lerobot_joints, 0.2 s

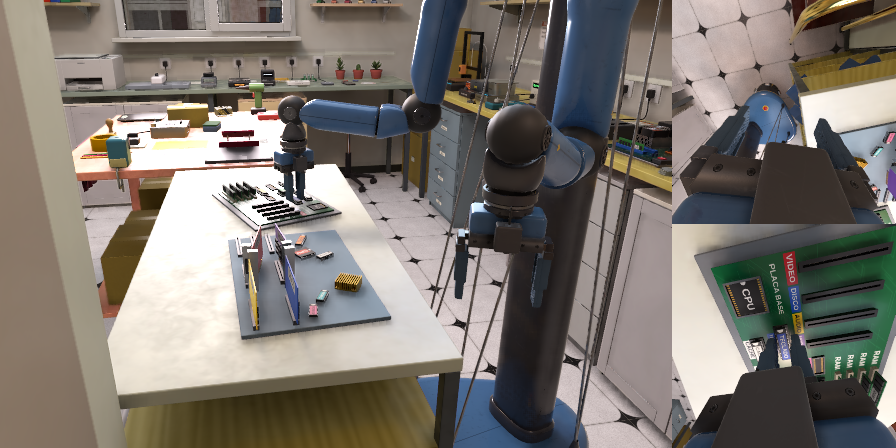R joints 30 0 96 0 -96 -127, 392 -394 33, 0 0 -100, 99 12 0, 21. L joints 29 -6 118 0 -111 25, 354 365 115, 1 1 -100, 81 -59 1, 94. Torso joints 805. Base. Camera 827 879 477, -37 -85 -37, -92 40 0
{"right_j1.pos": 29.7, "right_j2.pos": 0.1, "right_j3.pos": 96.5, "right_j4.pos": -0.1, "right_j5.pos": -96.2, "right_j6.pos": -126.8, "right_grip.pos": 22, "left_j1.pos": 28.6, "left_j2.pos": -5.9, "left_j3.pos": 117.7, "left_j4.pos": 0.0, "left_j5.pos": -110.8, "left_j6.pos": 25.4, "left_grip.pos": 100, "t1.pos": 805.4, "forward.pos": 0.0, "left.pos": 0.0, "turn_left.pos": 0.0}

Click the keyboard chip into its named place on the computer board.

{"right_j1.pos": 29.8, "right_j2.pos": 0.2, "right_j3.pos": 96.4, "right_j4.pos": 0.0, "right_j5.pos": -96.6, "right_j6.pos": -126.9, "right_grip.pos": 31, "left_j1.pos": 28.5, "left_j2.pos": -5.9, "left_j3.pos": 117.5, "left_j4.pos": -0.1, "left_j5.pos": -110.7, "left_j6.pos": 25.4, "left_grip.pos": 100, "t1.pos": 805.5, "forward.pos": 0.0, "left.pos": 0.0, "turn_left.pos": 0.0}
